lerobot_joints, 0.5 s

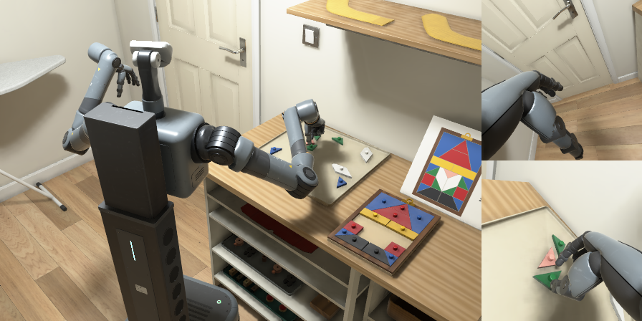R joints 22 53 -18 104 37 -72 35, 628 -345 51, 0 -1 -100, 100 -9 0, 14, tips 17 25 123, 25 68 125, 6 43 74, -13 40 67. L joints 8 49 31 131 58 -108 16, 451 426 228, 0 0 -100, -100 0 0, 96, tips 17 13 122, 29 -106 123, 6 -107 125, -18 -107 121. Torso joints 575. Base. Camera -999 -796 1105, 74 36 -57, 42 -91 -3
{"right_j1.pos": 21.7, "right_j2.pos": 52.7, "right_j3.pos": -18.2, "right_j4.pos": 103.6, "right_j5.pos": 37.3, "right_j6.pos": -72.4, "right_j7.pos": 34.9, "right_grip.pos": 14, "right_thumb_x.pos": 17.1, "right_thumb_y.pos": 25.2, "right_thumb_z.pos": 123.1, "right_index_x.pos": 25.4, "right_index_y.pos": 67.6, "right_index_z.pos": 124.9, "right_middle_x.pos": 5.6, "right_middle_y.pos": 43.3, "right_middle_z.pos": 74.4, "right_ring_x.pos": -13.1, "right_ring_y.pos": 40.3, "right_ring_z.pos": 66.7, "left_j1.pos": 7.6, "left_j2.pos": 48.9, "left_j3.pos": 31.0, "left_j4.pos": 130.9, "left_j5.pos": 57.8, "left_j6.pos": -108.2, "left_j7.pos": 15.9, "left_grip.pos": 100, "left_thumb_x.pos": 16.9, "left_thumb_y.pos": 12.6, "left_thumb_z.pos": 122.0, "left_index_x.pos": 29.1, "left_index_y.pos": -106.0, "left_index_z.pos": 123.5, "left_middle_x.pos": 5.6, "left_middle_y.pos": -106.9, "left_middle_z.pos": 124.6, "left_ring_x.pos": -18.0, "left_ring_y.pos": -107.0, "left_ring_z.pos": 121.0, "t1.pos": 574.9, "forward.pos": 0.0, "left.pos": 0.0, "turn_left.pos": 0.0}

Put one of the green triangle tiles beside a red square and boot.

{"right_j1.pos": 20.6, "right_j2.pos": 52.0, "right_j3.pos": -18.7, "right_j4.pos": 102.7, "right_j5.pos": 36.2, "right_j6.pos": -70.5, "right_j7.pos": 34.6, "right_grip.pos": 8, "right_thumb_x.pos": 17.1, "right_thumb_y.pos": 29.2, "right_thumb_z.pos": 123.1, "right_index_x.pos": 25.4, "right_index_y.pos": 62.6, "right_index_z.pos": 124.9, "right_middle_x.pos": 5.6, "right_middle_y.pos": 43.4, "right_middle_z.pos": 74.0, "right_ring_x.pos": -13.1, "right_ring_y.pos": 40.3, "right_ring_z.pos": 66.8, "left_j1.pos": 7.6, "left_j2.pos": 48.9, "left_j3.pos": 31.0, "left_j4.pos": 130.8, "left_j5.pos": 57.8, "left_j6.pos": -108.2, "left_j7.pos": 15.9, "left_grip.pos": 100, "left_thumb_x.pos": 16.9, "left_thumb_y.pos": 12.6, "left_thumb_z.pos": 122.0, "left_index_x.pos": 29.1, "left_index_y.pos": -106.0, "left_index_z.pos": 123.5, "left_middle_x.pos": 5.6, "left_middle_y.pos": -106.9, "left_middle_z.pos": 124.6, "left_ring_x.pos": -18.0, "left_ring_y.pos": -107.0, "left_ring_z.pos": 121.0, "t1.pos": 574.9, "forward.pos": 0.0, "left.pos": -0.1, "turn_left.pos": 0.0}
